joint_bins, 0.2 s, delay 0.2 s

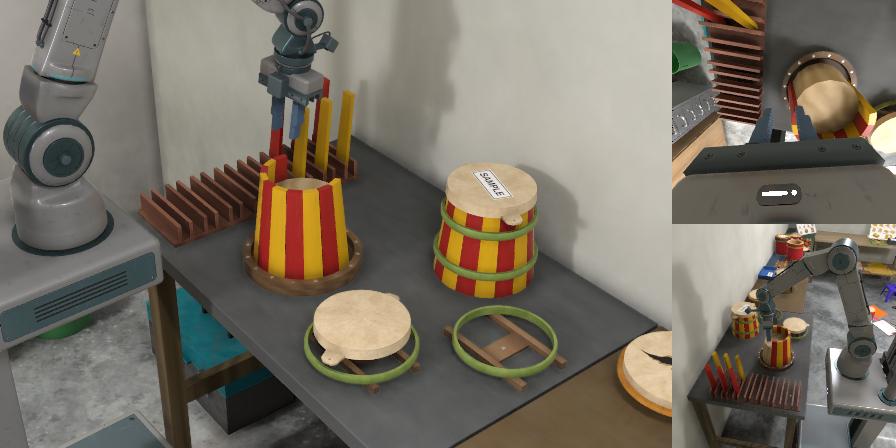R joints 4 19 -8 114 9 53 -29, 477 -62 232, -7 9 -99, 19 -98 -10, 32. Torso joints 524. Camera -478 -1368 1071, 53 65 -54, 78 -63 1

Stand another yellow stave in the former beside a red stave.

120 140 134 109 120 137 94 74 129
